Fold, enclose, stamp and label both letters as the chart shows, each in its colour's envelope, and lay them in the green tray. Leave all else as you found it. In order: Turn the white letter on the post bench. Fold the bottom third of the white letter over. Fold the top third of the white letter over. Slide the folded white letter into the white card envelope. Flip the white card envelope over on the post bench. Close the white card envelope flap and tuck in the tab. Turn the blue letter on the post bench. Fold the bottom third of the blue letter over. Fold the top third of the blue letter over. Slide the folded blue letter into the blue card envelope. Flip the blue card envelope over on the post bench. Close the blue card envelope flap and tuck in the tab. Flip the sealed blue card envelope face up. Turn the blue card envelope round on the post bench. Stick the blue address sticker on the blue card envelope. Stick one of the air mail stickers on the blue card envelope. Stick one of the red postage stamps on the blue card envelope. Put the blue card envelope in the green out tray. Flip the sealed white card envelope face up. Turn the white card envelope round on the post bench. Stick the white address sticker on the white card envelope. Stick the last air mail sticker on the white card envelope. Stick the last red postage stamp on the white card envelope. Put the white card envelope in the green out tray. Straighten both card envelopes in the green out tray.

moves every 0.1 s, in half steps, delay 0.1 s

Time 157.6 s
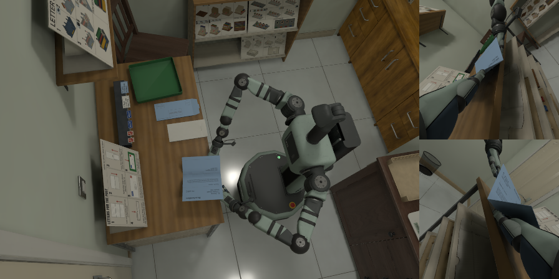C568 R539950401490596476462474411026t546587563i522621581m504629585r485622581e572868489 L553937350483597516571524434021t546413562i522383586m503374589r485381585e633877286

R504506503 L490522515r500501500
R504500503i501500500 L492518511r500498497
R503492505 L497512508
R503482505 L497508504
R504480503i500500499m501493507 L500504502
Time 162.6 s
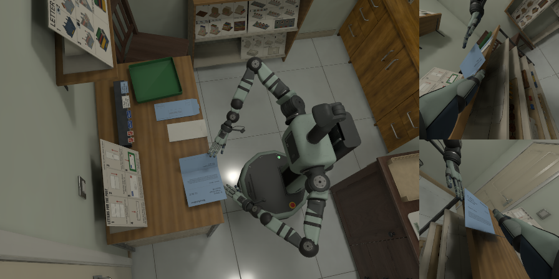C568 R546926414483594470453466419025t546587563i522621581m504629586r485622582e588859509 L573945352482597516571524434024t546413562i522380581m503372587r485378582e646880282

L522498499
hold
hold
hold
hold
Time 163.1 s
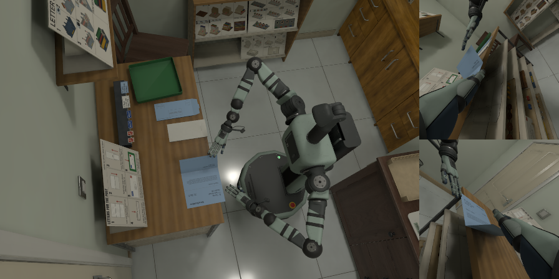C568 R546926414483594470453466419025t546587563i522621581m504629586r485622582e588859509 L576945352482597516571524434024t546413562i522380581m503373588r485378582e650880281

R494502511502496498500 L500484500
R486506526507494497500 L494470501498500498500
R473510545508490497500 L467474503
R468518552511486496500 L438486507e441504514
R470530538511488496500 L420494506
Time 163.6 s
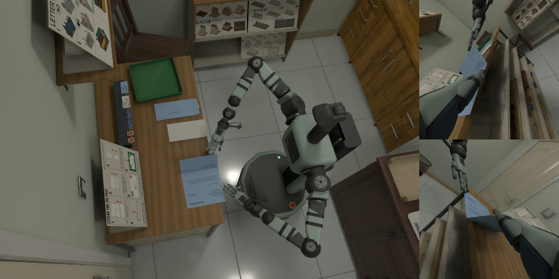C568 R542928421487596474457471414025t546587563i522621581m504629586r485622582e589859511 L571941352483597516571523433024t546413562i522380581m503373588r485378582e647878282

R478542515509490495500 L414500505
R491544491 L416502506
R502540476 L426504505
R504532474 L449512503
R505522481 L473524502
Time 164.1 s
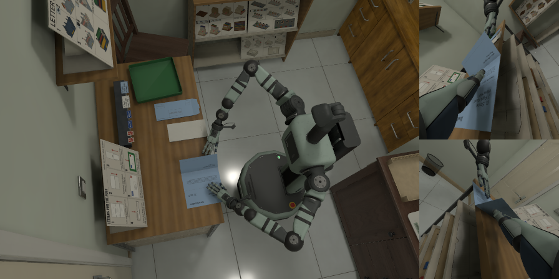C568 R538940421491597478462476411025t546587563i522621581m504629586r485622582e583862505 L549943354484597516571522433024t546413562i522380581m503373588r485378582e627879289

R503510490 L492530501
L502530500
L512522502
L520518503m500500499r500500499
L523516506
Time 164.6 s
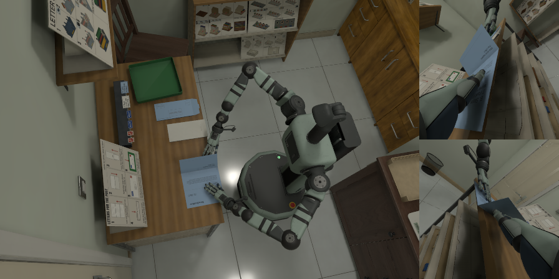C568 R538942419491597478462476411025t546587563i522621581m504629586r485622582e582863504 L548948354482597517571525434026t546413562i522378580m502369583r485377580e626882289

L526512504m502501501r500501501
L520510501i501502502m503502502
L512510500i501502503m503503503r501501502
Li501503503m503503503r501502503
Lm503504503r501503503
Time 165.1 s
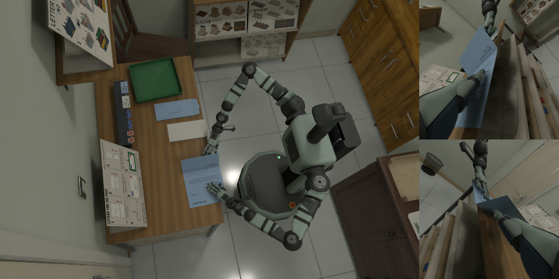C568 R538942419491597478462476411025t546587563i522621581m504629586r485622582e582863504 L551948355481597517571525434027t546413562i522378579m502369583r485377580e628882289

R500498498 Li501503504m503504503
R499492492 Lm503504503
R498486486 Li501503504m503503502r500503503
R497480477 Li501502503m504503501
R498478469 Li501503503r500502503
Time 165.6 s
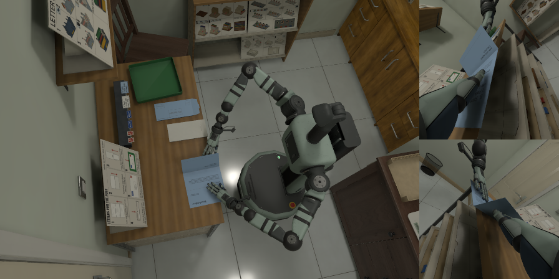C568 R538940417491597478462476411025t546587563i522621581m504629586r485622582e581862502 L551948355481597517571526434026t546413562i523379581m503369583r485378581e628882288

R501482466 Li500503503m503502500
R503486464 Li500504503m502505503r500503504
R504490462e485500478 Li500504504m501503503
R504494462 Li501503502m500503503r500504504
R506502462 Li501504503m500502503
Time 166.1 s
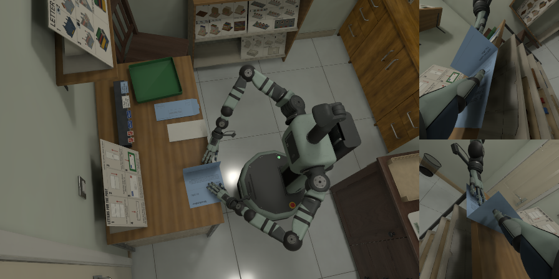C568 R538936407491597478462476411025t546587563i522621581m504629586r485622582e577860495 L551948355481597518571526434025t546413562i522379581m506371582r485378581e628882288

R504506462 Li501503502m499502504r500503504
R503512464 Li501504502
R503516468 Li501502501
R502518472 Li501502500m499503504
R501520478 Li501503501
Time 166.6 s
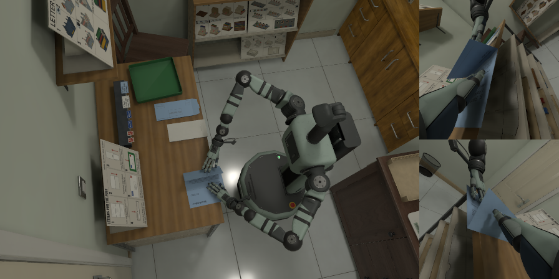C568 R538940397491597478462476411025t546587563i522621581m504629586r485622582e572861487 L551948355481597517571526434026t546413562i523379580m505370583r485378581e628882288

R500520484 L506508499i501501499m498504505
R502518488 L506502499i500502502r501504504
R501514492 L506490501m498505506
R503510496 L506482499i500499500m499504505r501503503e500496500
R502504498 L508484487i499499500m499504505r501502502
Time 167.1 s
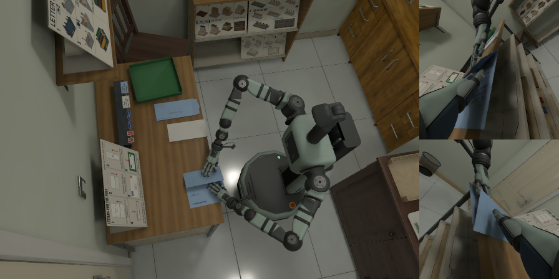C568 R538944394491597478462476411025t546587563i522621581m504629586r485622582e570864483 L551946355483597516571524434023t546413562i523381581m503373587r485381585e629881288

R502500498 L510490475i499499501m500502502r500499499
R502500498 L511494465i499500501m500498498r500498497
L512500461
R502502500 L508506473r500498498
R502504500 L503512490m501499498
